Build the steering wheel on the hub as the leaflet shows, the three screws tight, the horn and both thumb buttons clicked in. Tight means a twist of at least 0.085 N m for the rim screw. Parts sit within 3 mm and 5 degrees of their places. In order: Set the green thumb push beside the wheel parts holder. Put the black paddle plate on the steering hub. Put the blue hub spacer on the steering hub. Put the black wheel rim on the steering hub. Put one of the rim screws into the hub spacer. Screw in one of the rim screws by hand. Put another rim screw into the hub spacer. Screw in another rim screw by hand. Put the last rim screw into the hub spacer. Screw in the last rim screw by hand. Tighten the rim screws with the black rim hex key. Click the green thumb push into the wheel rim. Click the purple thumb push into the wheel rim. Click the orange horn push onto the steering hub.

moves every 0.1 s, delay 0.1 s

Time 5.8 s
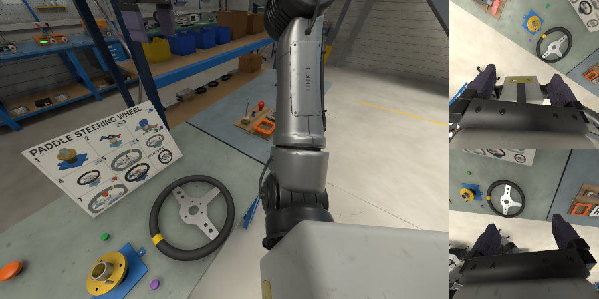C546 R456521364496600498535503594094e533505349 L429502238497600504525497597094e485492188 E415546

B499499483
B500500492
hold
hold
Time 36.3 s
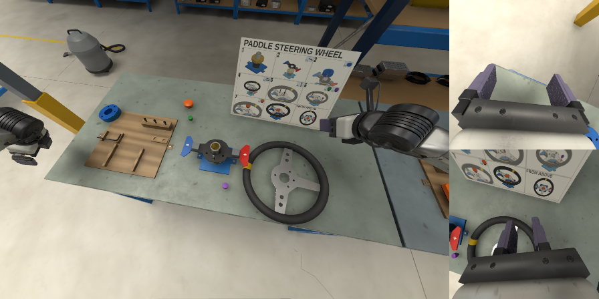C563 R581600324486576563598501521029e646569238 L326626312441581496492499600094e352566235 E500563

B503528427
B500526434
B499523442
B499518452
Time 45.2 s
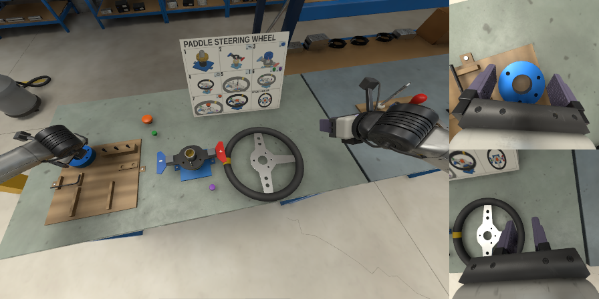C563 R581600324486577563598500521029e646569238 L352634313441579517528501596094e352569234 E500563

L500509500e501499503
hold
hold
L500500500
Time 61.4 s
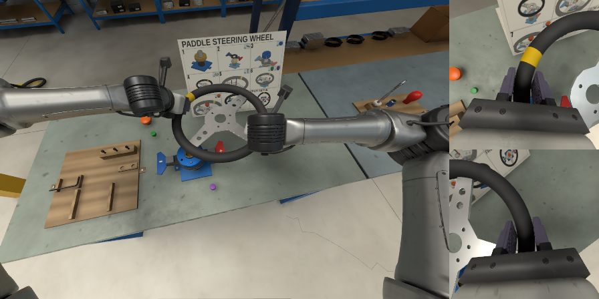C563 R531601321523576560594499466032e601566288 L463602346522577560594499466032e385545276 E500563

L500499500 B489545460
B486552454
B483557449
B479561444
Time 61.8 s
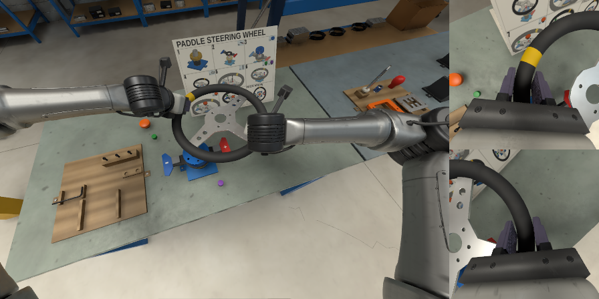C563 R530601321523576560594499466032e601566288 L463602346522577560594499466032e385545276 E500563

B475563441
B471565439
B468565439
B466563439
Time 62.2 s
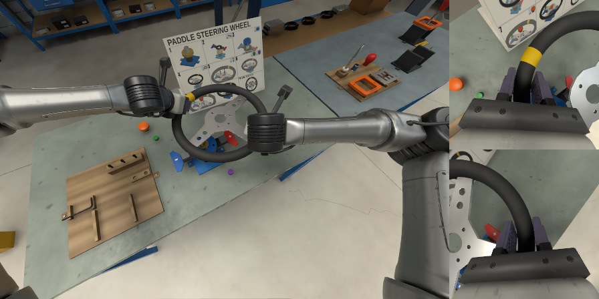C563 R530601321523576560594499466032e601566288 L463602346522577560594499466032e386545276 E500563

B464560440
B462556442
B462551445
B464546449
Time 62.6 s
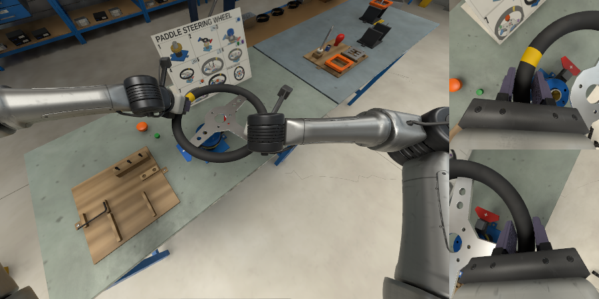C563 R530601321523576560594499466032e602566288 L463602346522577560594500466032e386545276 E500563

L501498501501500500500 B466539455
B469532461
L502499501 B474526468
B480520474
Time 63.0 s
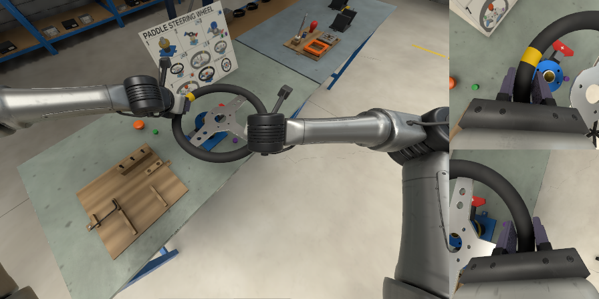C563 R530602320523576560594499466032e602566288 L463602345522577560594500466032e386545276 E500563

B486513482
B492507491
hold
hold
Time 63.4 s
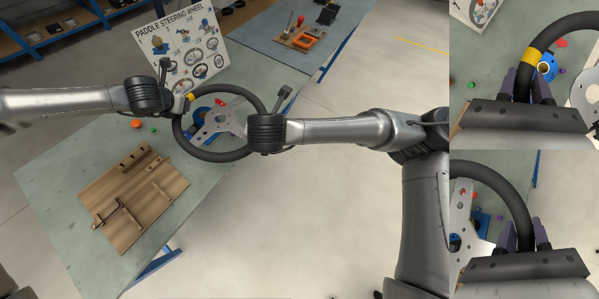C563 R530602320523576560594499466032e601566288 L463602345522577560594499466032e386545276 E500563

hold
R499498501
hold
hold
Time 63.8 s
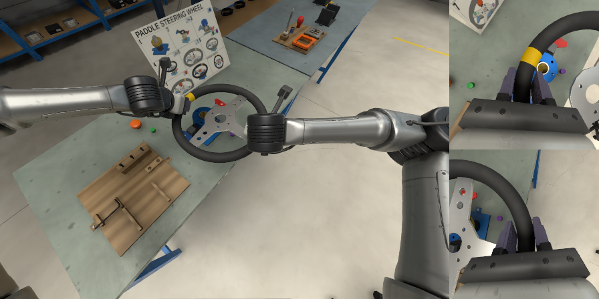C563 R530601321523576560594499466032e601566288 L463602346522577560594499466032e386545276 E500563

hold
R491503510500500500500e492490504 L491504510
R482508520e480491509 L482509520
R473512529500501501500e471500513 L472512530501501500500
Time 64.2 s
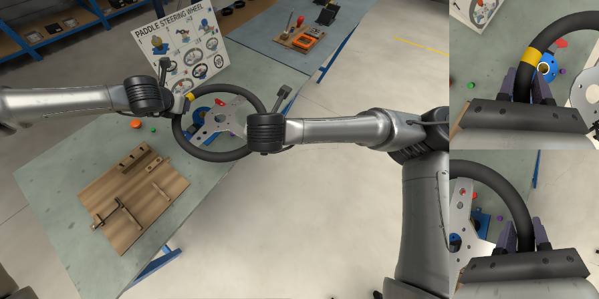C563 R529602322523576560594499466032e600565289 L462603347522577560594499466032e385546276 E500563

R469514532e469507513 L469512534501501501500
R471514530e468508512 L470514532501501501500
R476514525500501500500e471510510 L475514527
R485514516e481507506 L484512517501501501500
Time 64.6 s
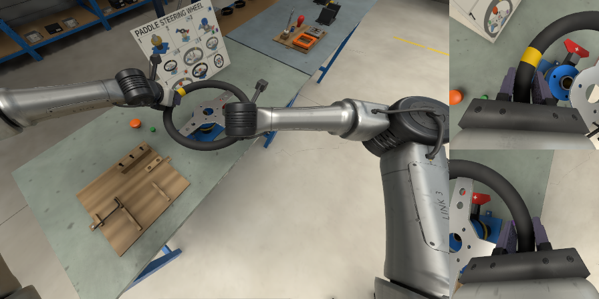C563 R518608334523577560594499465032e587565294 L450608359523577560594499465032e384550276 E500563

R494517508 L493516508
R500511502 L499511501
hold
R500499501
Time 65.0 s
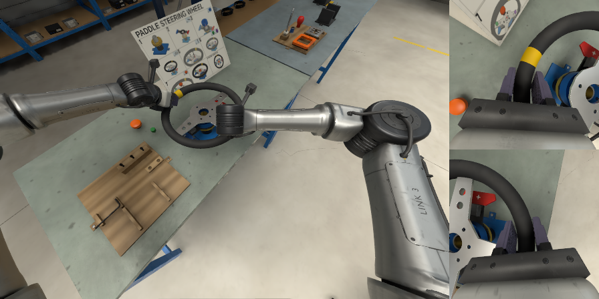C563 R513615338523577560594499465032e582569296 L446615364523577560594499465032e384554278 E500563

hold
hold
hold
hold
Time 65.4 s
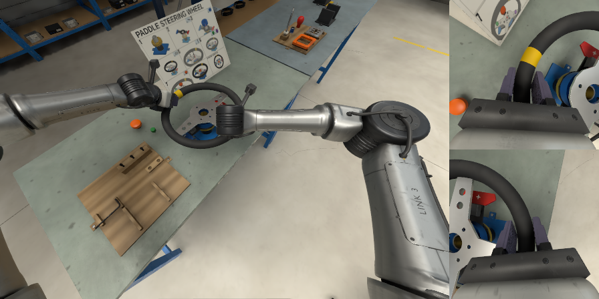C563 R513615338523577560594500465032e582570296 L446615364523577560594500465032e384554278 E500563

hold
hold
hold
R500499500501500500500 L499500500
R500501501 L498501500501500500500
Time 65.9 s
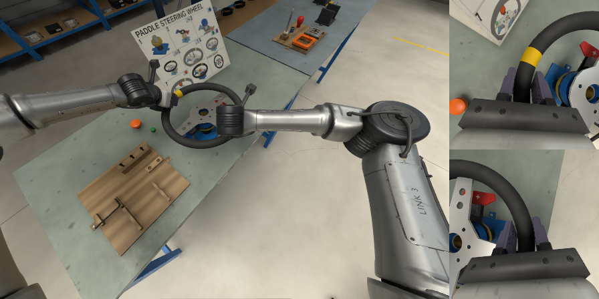C563 R513615338523577560594499465032e582570296 L446615364523577560594500465032e384554278 E500563

R499503501501500500500 L498503500501500500500
R500504501 L499504500
R500504500 L499505500
R500504501 L499505500
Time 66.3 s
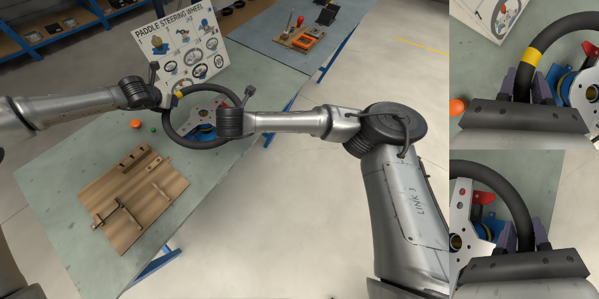C563 R513616338523576561594500465032e582571296 L446616364523576561594500465032e384555278 E500563

R500505501 L499505501
R500504501 L499503501
L500502500
R500498501500500500500 L500499500
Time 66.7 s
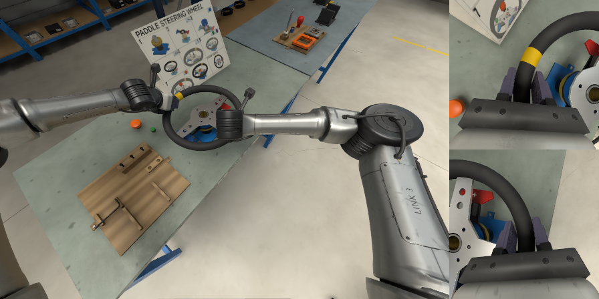C563 R513618338523576561594500465032e582572296 L446618364523576561594500465032e384556278 E500563

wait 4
L500498501
R501500501500500500512 L500499501500501500512
hold
hold
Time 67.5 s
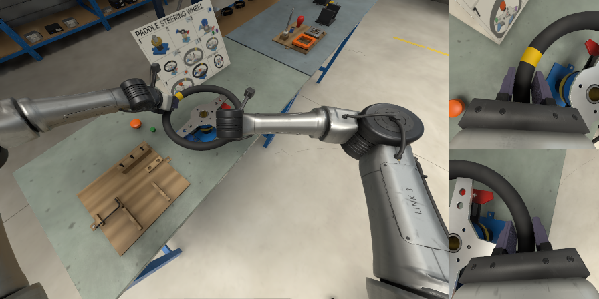C563 R513618338523576561594500465032e582572296 L446618364523576561594500465032e384556278 E500563

hold
R500501500500500500500
R499501499 L500501499500500500500
hold
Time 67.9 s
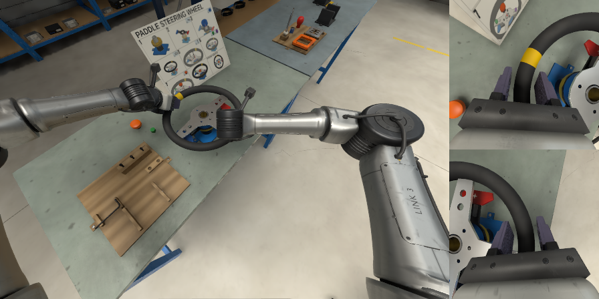C563 R513618339523576561594500465044e582572296 L446618364523576561594500465044e384556278 E500563

hold
hold
R500487500 L500489500
R503475499 L498478499500501500478
R514472497500497500500 L490474496497507502500
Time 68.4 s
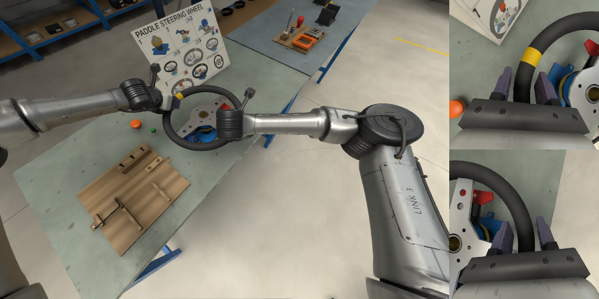C563 R513617338523576561594500465044e582571296 L446617364523576561594500465044e384556278 E500563

R528478495500494500500 L480481492494513504500
R539485492500491500500 L470490487491520505500
R544491490500489500500 L464499484489525507500e480514485
R548494489500488500500 L460504479488530509500e482518487
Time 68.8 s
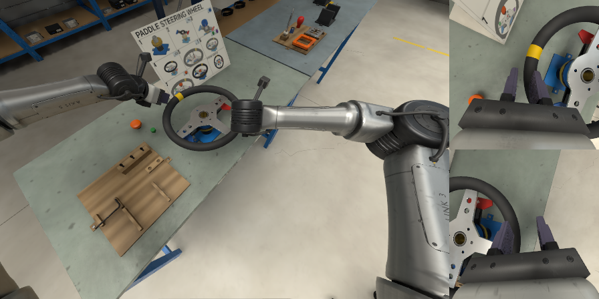C563 R523607336518576563596500472044e595566291 L439608361529581551586501450022e379553272 E500563

R552494489499488500500 L458506474488534512500e486513489
R555494488499487500500 L462508467489536514500
R555494488500487500500e557498450 L470511460490537516500
R555494488500487500500e552499446 L481515453491537518500
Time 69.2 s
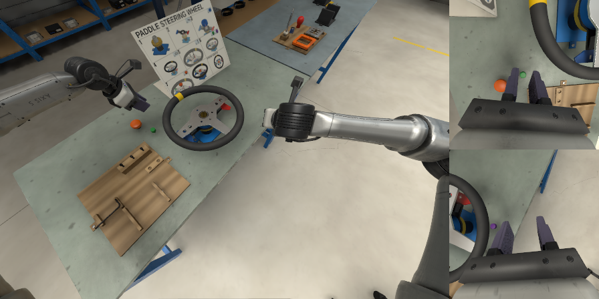C563 R544604332507576564600500490044e619565276 L422610350532592522554502416022e372558267 E500563

R555493488499487500500e546500443 L492517450494535518500
R553494488499487500500e540502442 L498517450497532517500
R549494488500488500500e532502445 L501516452498530516500
R541495490500490500500 L501517462499524513500
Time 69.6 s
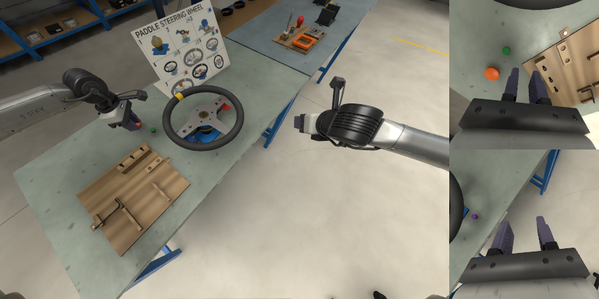C563 R567601327494576564600500509044e639565253 L417616330514599502507501400022e367557261 E500563

R531496493500493500500 L501519475500517509500
R518497497500496500500 L500521487501509505500
R508499499500498500500 L500520495501504503500
L499515499500501501500
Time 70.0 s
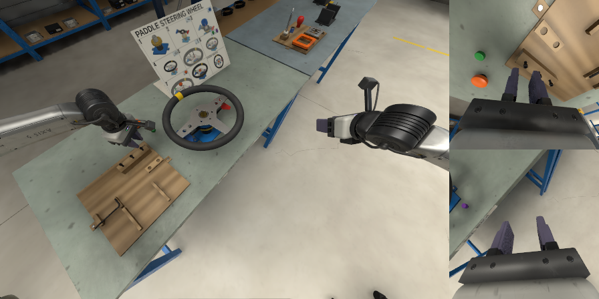C563 R581600323487576563598500520044e646566238 L418624318501600500481500402022e365559259 E500563

L500507500
hold
L500500500
hold
hold
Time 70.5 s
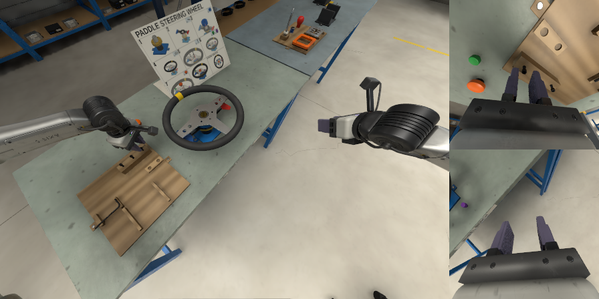C563 R581600323487576563598500521044e646566237 L417628318500600500480500402022e365560259 E500563

hold
L500506500
L500512500500499500500
L500512500
L500508500
L500505500
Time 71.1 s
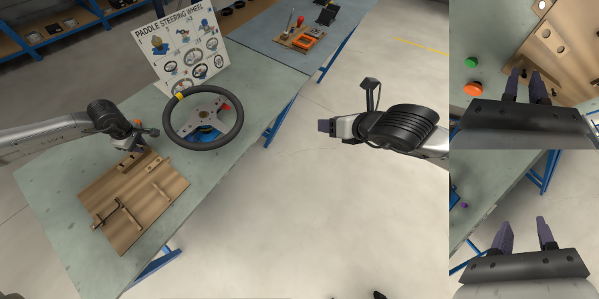C563 R581600323487576563598500521044e646566237 L417632318500600500481500402022e365562260 E500563

L500503500
L500502500
hold
L500500500500500500478
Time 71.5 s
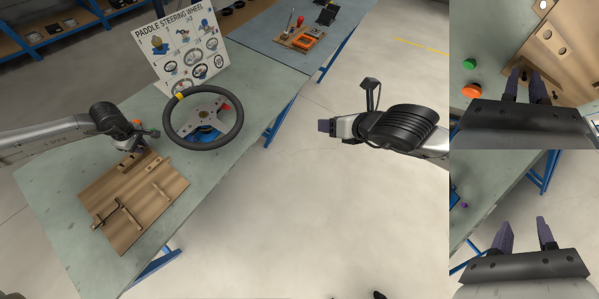C563 R581600323487576563598500521044e646566237 L417633318500600500481500402022e365562260 E500563

hold
hold
hold
hold
hold
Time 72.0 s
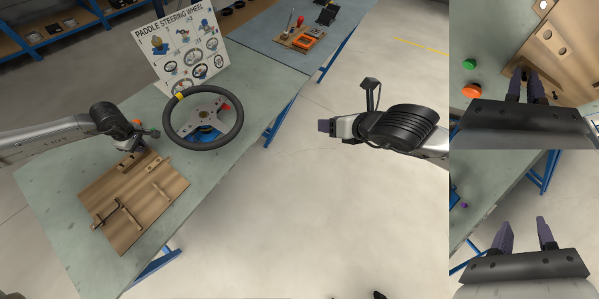C563 R581600323487576563598500521044e646566237 L417633318500600500481500402011e365562260 E500563

hold
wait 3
L500486500e500492499
L500472500500499500500e499485496
L503461502500495500500
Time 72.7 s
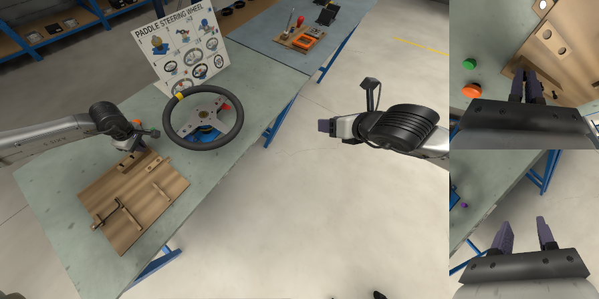C563 R581600323487576563598500521044e646566237 L417632318500600500481500402009e365562260 E500563

L506461504499487500500
L514467509500474500500
L519477513500463500500
L523482515500457500500e518485518
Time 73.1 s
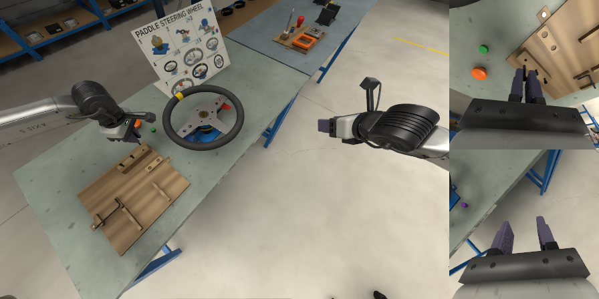C563 R581600323486576563598500521044e646566238 L420616320500600500500500400009e367555260 E500563

L523482515500456500500
L522482515500456500500
L522482515500456500500
L523482514500456500500
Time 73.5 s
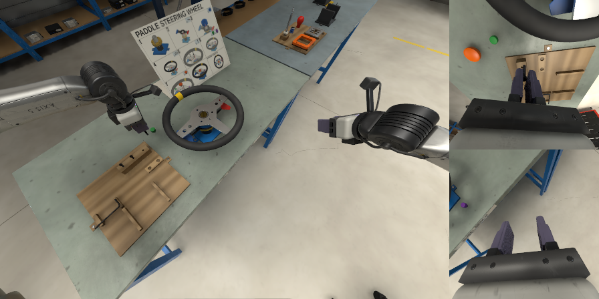C563 R581600323487576563598500521044e646566237 L430609326500600500559500419009e374549267 E500563

L523483514501456500500e522484515
L522485515501456500500
L523486515500456500500
L523489515500456500500
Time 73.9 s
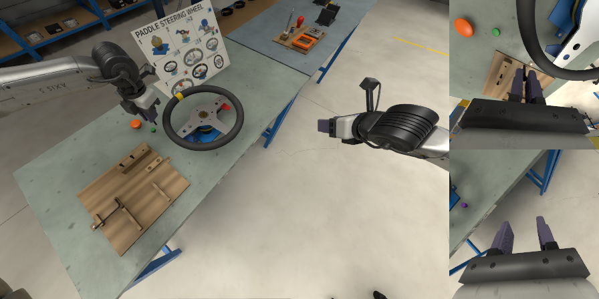C563 R581600323487576563598500521044e646566238 L439602332500600500596500470009e383544274 E500563

L523493515500456500500
L523497515500456500500e526490513
L523499515501456500500
L524501515501456500500
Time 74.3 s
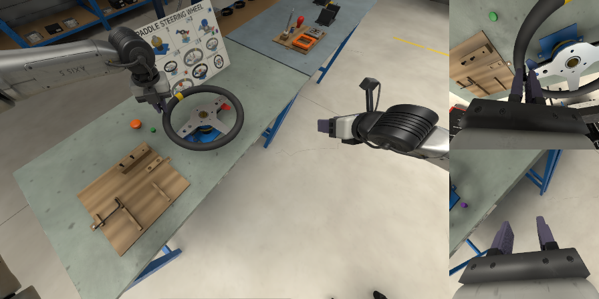C563 R581600323487576563598500521044e646566237 L449598339500600499594500533009e394540280 E500563

L524503515500456500500
L524504515500456500500
L523504516501456500500
L523505515501456500500
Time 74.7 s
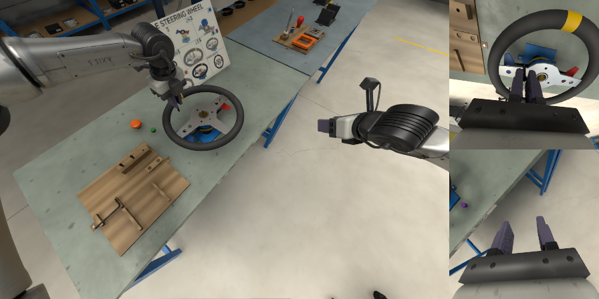C563 R581600323487576563598500521044e646566237 L459599345500600500556501583009e405538285 E500563

L523505515500456500500
L523505515500458500500e531499509
L521507514500462500500e530500508
L513512509501475500500
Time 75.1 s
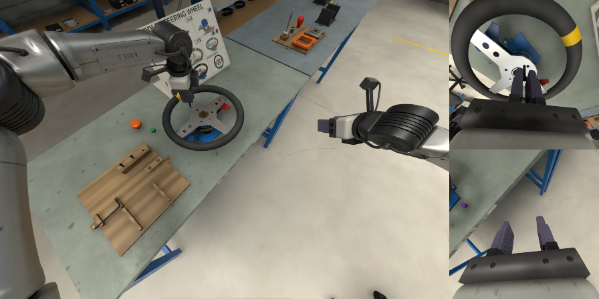C563 R581600323487576563598500521044e646566237 L468601351500600499496501600009e418538290 E500563

L505517503501489500500
L500512500500497500500
L500505500
hold
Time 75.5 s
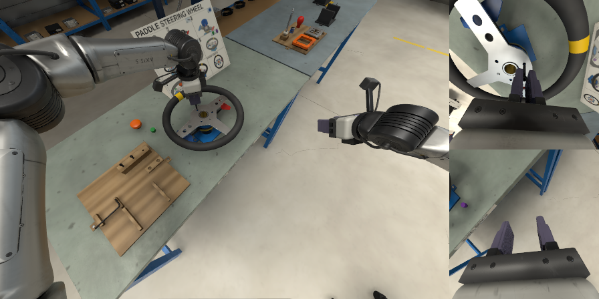C563 R581600323487576563598500521044e646566238 L472607354500600500473500596009e423540292 E500563

hold
hold
hold
hold
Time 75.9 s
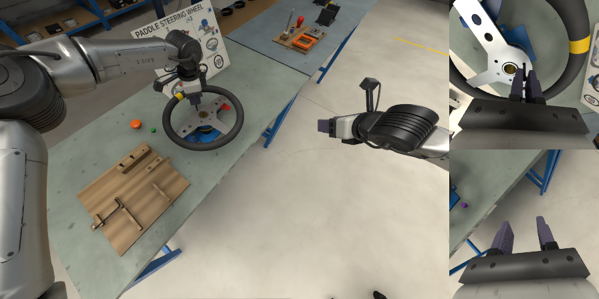C563 R581600323487576563598500521044e646566237 L472607354500600500473500596009e423540292 E500563

L500500500
L500502499
L500503499
L500505499
L501506500
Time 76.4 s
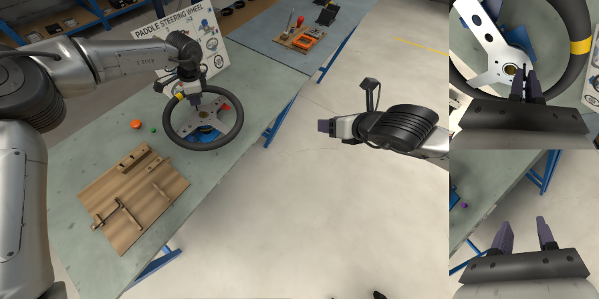C563 R581600323487576563598500521044e646566237 L472607353500600500473500596009e423541292 E500563

L500506500
L500506500
L500506500
L500506500
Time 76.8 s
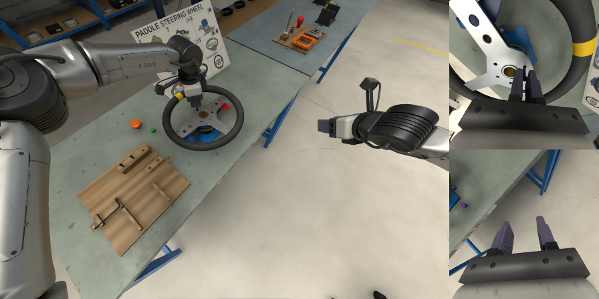C563 R581600323487576563598500521044e646566237 L472610353500600500473500596009e423542292 E500563

L500506500
L500506500
L500506500
L500505500
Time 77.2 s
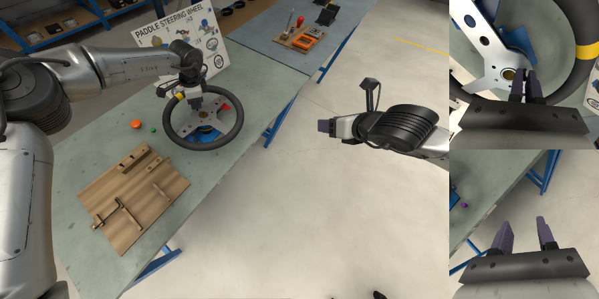C563 R581600323487576563598500521044e646566237 L472612353500600500473500596009e423543293 E500563

L500506500
L500506500
L500506500
L501505500
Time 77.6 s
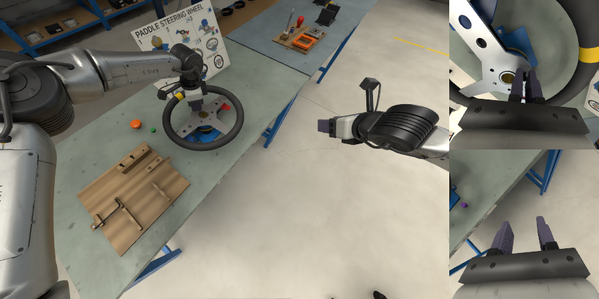C563 R581600323487576563598500521044e646566237 L472615353500600500473500596009e423544293 E500563

L500506500
L500506500
L500505499
L500505499
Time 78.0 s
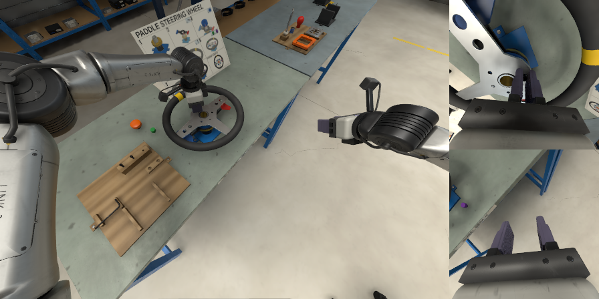C563 R581600323487576563598500521044e646566237 L472617354500600500473500596009e423545293 E500563

L500500499
hold
hold
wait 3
L500500499500523500500
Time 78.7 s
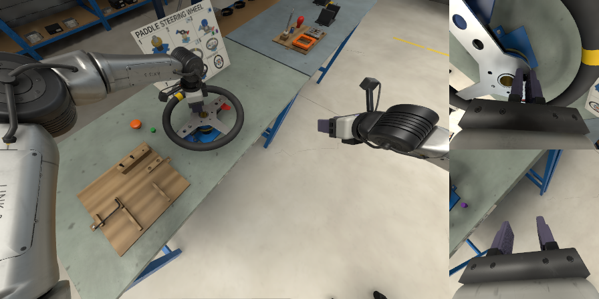C563 R581600323487576563598500521044e646566237 L472617354500600500473500596009e423545293 E500563

L500500499500546500500
L500500499500557500500
L500500499499558500500
L500500499499558500500
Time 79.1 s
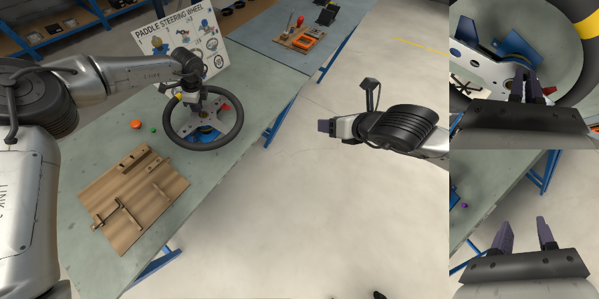C563 R581600323487576563598500521044e646566237 L472617354500600500525500597009e421548294 E500563

L500500499500558500500
L500501499500558500500
L500501499499558500500
L500501499499559500500e498504500
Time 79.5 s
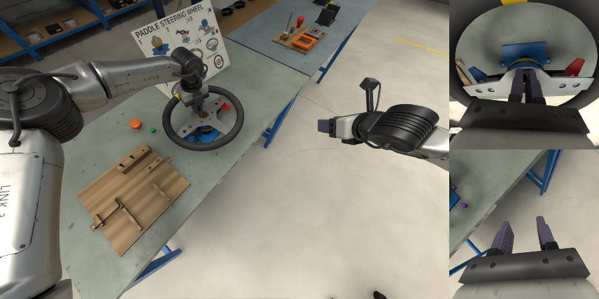C563 R581600323487576563598500521044e646566237 L472617354499600500588500547009e419552294 E500563

L500501499500558500500
L500501499500558500500
L500501499499558500500
L500501499499558500500
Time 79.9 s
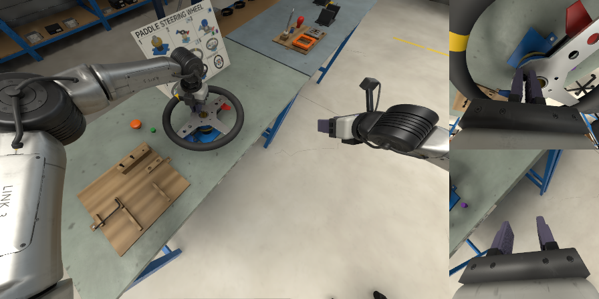C563 R581600323487576563598500521044e646566237 L472617354500600500594500465009e418554294 E500563

L500501499499558500500
L500501499500558500500
L500501499500558500500
L500501499499558500500
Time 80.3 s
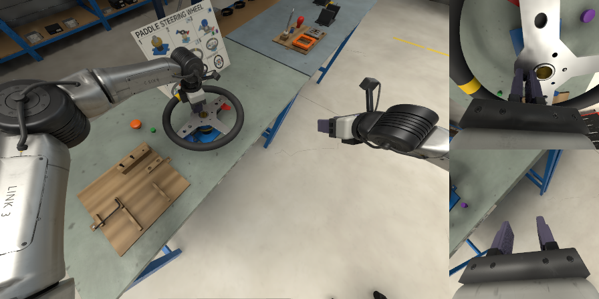C563 R581600323487576563598500521044e646566237 L472617354500600500537500407009e417557294 E500563

L500501499499557500500e500504501
L500501499499557500500
L500501499499558500500
L500501499499558500500
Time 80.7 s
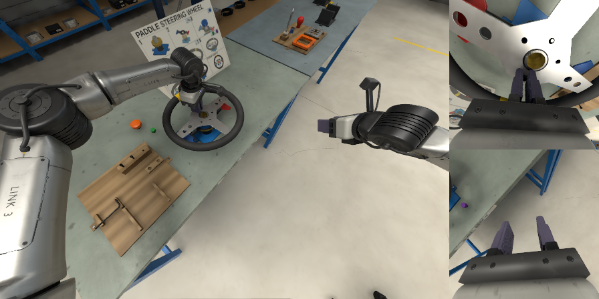C563 R581600323487576563598500521044e646566237 L472617354500600500456500410009e417559294 E500563

L500501499500558500500
L500501499500558500500
L500501499499558500500e500502500
L500501499499558500500
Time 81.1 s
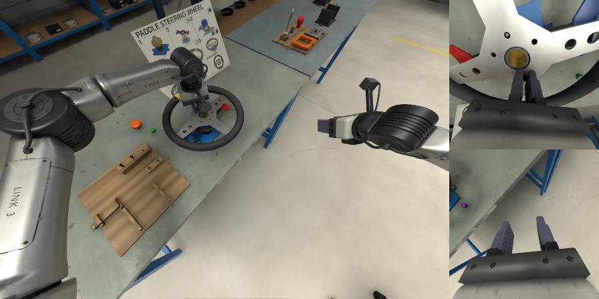C563 R581600323487576563598500521044e646566237 L472617354500600500404500473009e416561294 E500563

L500501499500554500510
L500501499500534500509
L500501499500513500500
hold
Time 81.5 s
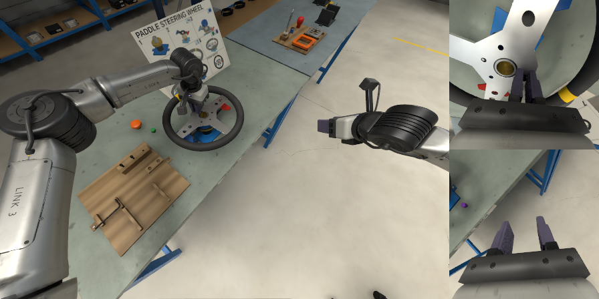C563 R581600323487576563598500521044e646566237 L472617354500600500409500541009e416562295 E500563

hold
hold
hold
hold
